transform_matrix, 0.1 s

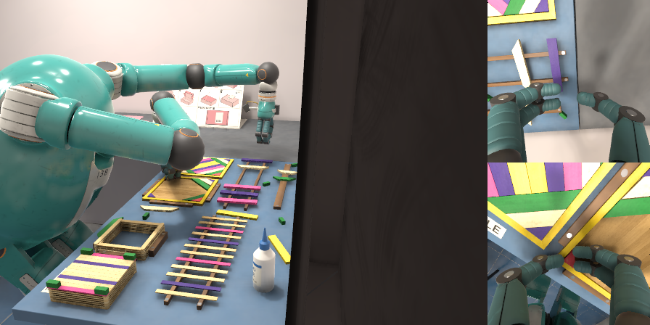R 299 93 807, 2 1 -100, 53 -85 0, 12, tips 0 -15 129, 12 13 131, -12 14 131. L 606 253 872, -1 1 -100, 32 95 1, 21, tips 0 20 130, 12 -18 131, -12 -18 130. Base. Camera 522 -1040 1272, 1 94 -34, 100 -1 0
right matrix: 0.848 0.529 0.018 0.299 0.529 -0.848 0.012 0.093 0.021 -0.001 -1.000 0.807; gripper: 0.012; thumb: 0.000 -0.015 0.129; index: 0.012 0.013 0.131; middle: -0.012 0.014 0.131
left matrix: -0.946 0.324 -0.006 0.606 0.324 0.946 0.008 0.253 0.008 0.005 -1.000 0.872; gripper: 0.021; thumb: 0.000 0.020 0.130; index: 0.012 -0.018 0.131; middle: -0.012 -0.018 0.130
base: 0.000 0.000 0.000

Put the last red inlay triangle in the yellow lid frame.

right matrix: 0.848 0.529 0.018 0.299 0.529 -0.848 0.012 0.093 0.022 0.000 -1.000 0.807; gripper: 0.000; thumb: 0.000 -0.012 0.128; index: 0.012 0.010 0.129; middle: -0.012 0.012 0.130
left matrix: -0.946 0.325 -0.006 0.609 0.325 0.946 0.008 0.246 0.008 0.005 -1.000 0.878; gripper: 0.020
